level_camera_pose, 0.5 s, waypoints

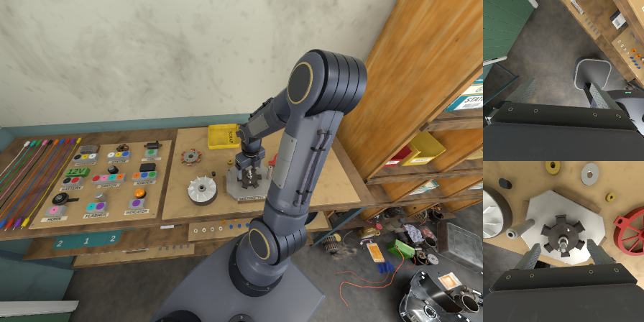R 35 622 432, 0 100 0, 83 0 56, 93. L -564 412 -114, 0 100 0, 73 0 68, 110. Base. Head -43 52. Camera 739, 0 79 61, 100 0 0
R509656358500600500583500556093 L359603222500600500573500568110 B500500500 E500500

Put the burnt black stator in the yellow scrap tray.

R509666358500600500582500557093
